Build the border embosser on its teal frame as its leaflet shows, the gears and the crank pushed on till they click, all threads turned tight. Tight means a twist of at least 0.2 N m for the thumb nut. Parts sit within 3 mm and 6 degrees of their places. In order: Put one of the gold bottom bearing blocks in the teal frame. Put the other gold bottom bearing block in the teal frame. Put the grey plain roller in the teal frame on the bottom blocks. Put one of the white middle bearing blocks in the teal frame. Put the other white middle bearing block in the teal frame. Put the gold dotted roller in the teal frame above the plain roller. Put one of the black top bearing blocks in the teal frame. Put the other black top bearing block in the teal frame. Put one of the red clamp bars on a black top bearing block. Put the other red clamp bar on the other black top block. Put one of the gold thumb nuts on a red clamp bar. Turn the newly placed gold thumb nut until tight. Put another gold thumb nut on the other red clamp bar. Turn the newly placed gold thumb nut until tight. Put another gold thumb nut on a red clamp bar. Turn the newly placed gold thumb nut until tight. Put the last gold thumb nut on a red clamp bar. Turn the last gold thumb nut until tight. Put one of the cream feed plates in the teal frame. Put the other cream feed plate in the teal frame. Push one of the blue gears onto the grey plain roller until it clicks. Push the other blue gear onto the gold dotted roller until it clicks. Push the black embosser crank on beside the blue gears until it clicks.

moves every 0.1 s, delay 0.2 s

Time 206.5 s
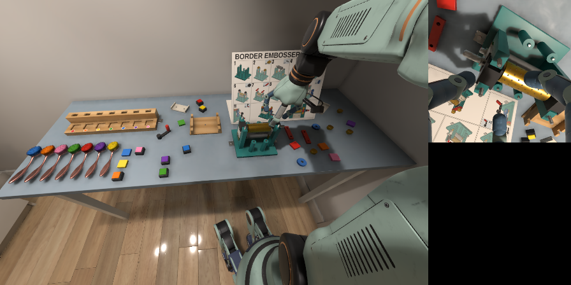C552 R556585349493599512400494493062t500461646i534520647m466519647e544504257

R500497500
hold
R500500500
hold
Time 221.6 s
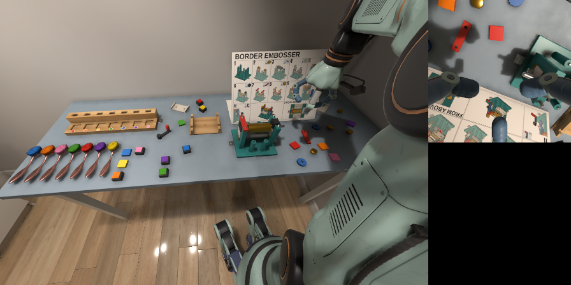C552 R591581354499600500400499501048t500468633i528516633m472516633e552509277

R527542504
R511547502
R502542501
R500533500
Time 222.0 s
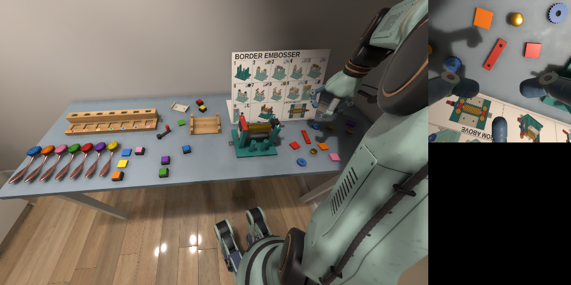C552 R603595356499600500400499503048t500468633i528516633m472516633e558513284

R500524500
R499517500
R499509500
hold
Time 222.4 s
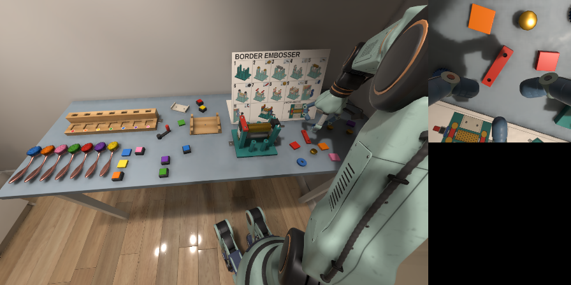C552 R604608356500600500400500503048t500468633i528516633m472516633e560514287

hold
hold
R500509499
R501519499500501500500
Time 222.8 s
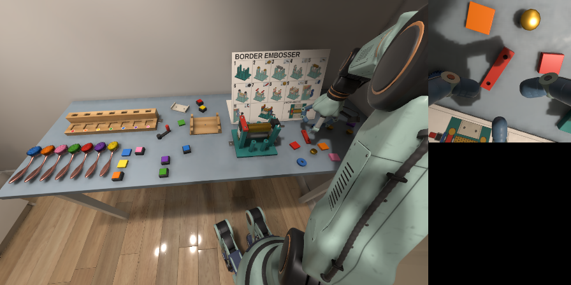C552 R604609356500600500400500503048t500468633i528516633m472516633e560514287

R501525500
R500526499500501500500
R500523499
R500517500
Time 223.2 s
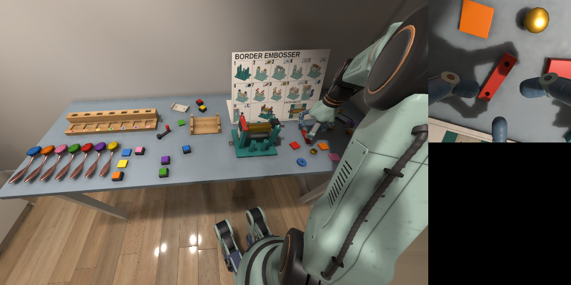C552 R604620355500600500400500504048t500468633i528516633m472516633e561516290

R500513500
R500510500
R501507500
R500505500
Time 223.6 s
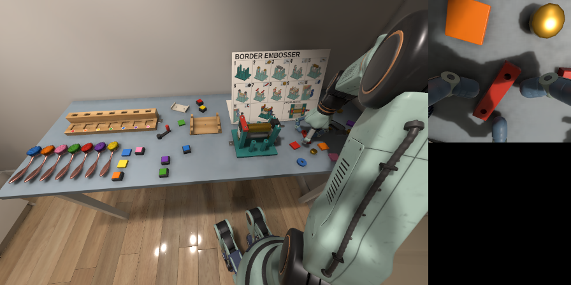C552 R604626355500600500400500504048t500468633i528516633m472516633e563517293

R500503500
hold
R500502500500501500500t500504500i495498500m504498500
hold
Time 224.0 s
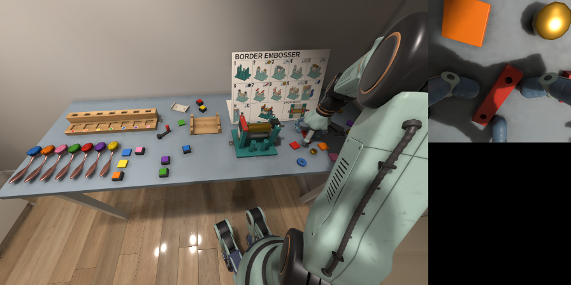C552 R604626355500600500400500505048t500468633i528515632m472516632e563518293

Rt500504500
Rt500504500i496498500m504498500
Rt500506501i496498501m504498501
hold
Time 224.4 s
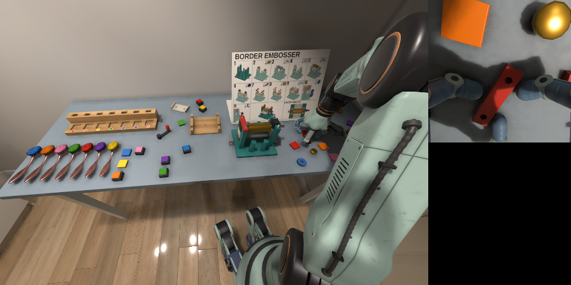C552 R604626355500600500400500505038t500473632i523513632m476514632e563518293

Ri496498501m504498501
Rt500503500i496498500m504498500
Ri496497500m504497500
Rt500503500i496497500m504497500
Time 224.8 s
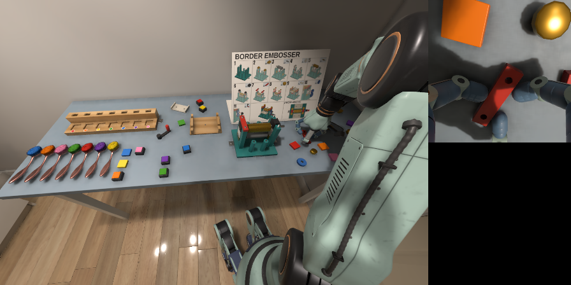C552 R604626355500600500400500505028t500478633i518511633m481511632e563518293

Rt500498500i501500500m504497500
Rm504497500
Rm504497500
Rt500502499i498498499m501499499
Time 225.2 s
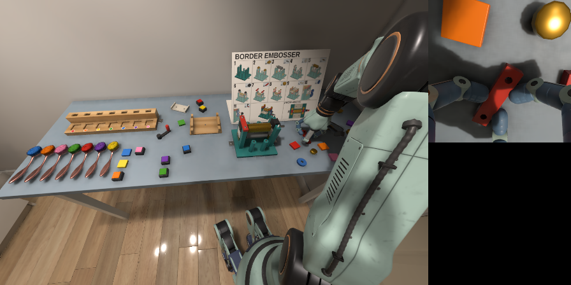C552 R604626355500600500400500505024t500477632i517510632m485509632e563518293

Rt500505498i494497497m502499498
hold
Rt500504499i496497499m502498499
R500499500i499497500
